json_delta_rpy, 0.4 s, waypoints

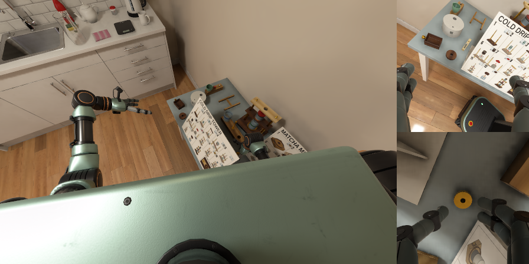R 312 -320 48, 0 0 -100, 76 -65 0, 39, tips 0 -29 145, 12 28 146, -12 28 146. L 574 217 314, 26 -70 -67, -75 -58 31, 126, tips 0 75 145, 12 -74 147, -12 -74 147. Base. Camera 113 -10 891, 42 -7 -90, -16 -99 0

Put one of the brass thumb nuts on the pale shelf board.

{"right": {"position": {"x": 3.7, "y": 3.1, "z": -30.2}, "grip": 0.30, "thumb": {"thumb_x": 0.0, "thumb_y": 1.2, "thumb_z": -0.2}, "index": {"index_x": 0.0, "index_y": 0.0, "index_z": -0.3}, "middle": {"middle_x": 0.0, "middle_y": 0.0, "middle_z": -0.3}}, "left": {"position": {"x": -0.1, "y": 0.2, "z": 0.0}, "rotation": {"roll": 0.0, "pitch": 0.1, "yaw": 0.0}}, "base": {"forward": 0.0, "left": 0.1, "turn_left": 0.0}}
